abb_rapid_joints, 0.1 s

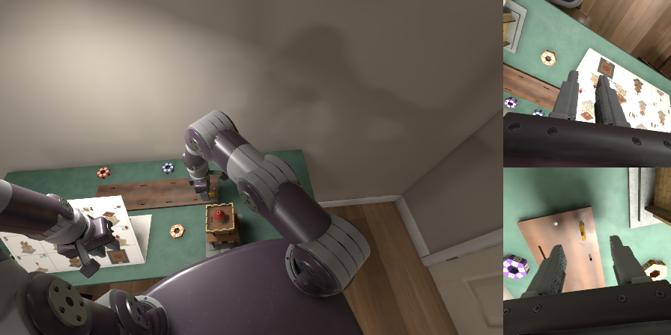R joints -24 78 -2 80 0 24 -51, 481 -2 893, 0 0 -100, -97 26 0, 58. L joints 19 3 26 134 0 16 -13, 280 267 1121, 1 0 -100, -10 100 0, 24. Torso joints 891. Base. Camera 8 -22 1753, 51 -18 -84, -34 -94 0
T_ROB_R: MoveAbsJ [-23.9,78.2,-1.9,79.8,0.3,24.1,-51.3], vmax, fine, tool0;
T_ROB_R: g_MoveTo 58.1;
T_ROB_L: MoveAbsJ [19.4,3.1,26.2,133.6,-0.3,16.4,-13.5], vmax, fine, tool0;
T_ROB_L: g_MoveTo 24.5;
Set_torso [890.8];
Set_base [0.0,0.0,0.0];

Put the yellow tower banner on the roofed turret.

T_ROB_R: MoveAbsJ [-23.5,79.2,-1.8,78.9,0.3,23.9,-52.2], vmax, fine, tool0;
T_ROB_R: g_MoveTo 30.1;
T_ROB_L: MoveAbsJ [19.4,3.2,26.2,133.5,-0.3,16.5,-13.4], vmax, fine, tool0;
Set_base [0.0,-0.1,0.0];
